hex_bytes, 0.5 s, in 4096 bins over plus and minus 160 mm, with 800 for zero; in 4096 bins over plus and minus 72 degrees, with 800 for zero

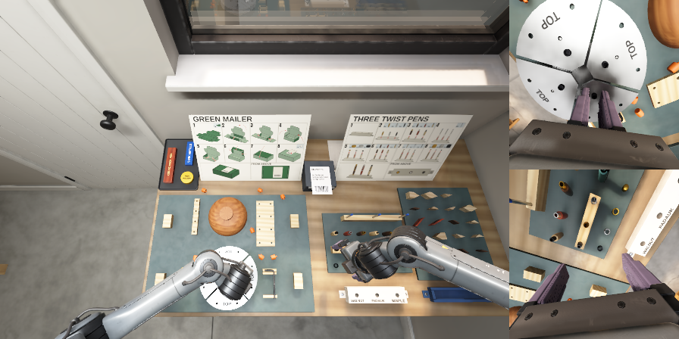R 299 823 3, 0 100 0, 51 0 -86, 94. L -51 876 -50, 0 100 -1, 63 0 78, 20. Base. Head 0 69. Camera 1812, 0 93 36, 100 0 0

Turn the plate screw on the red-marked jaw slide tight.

8008008008008008000008118037FF7F97FF15ECA4800800800800800
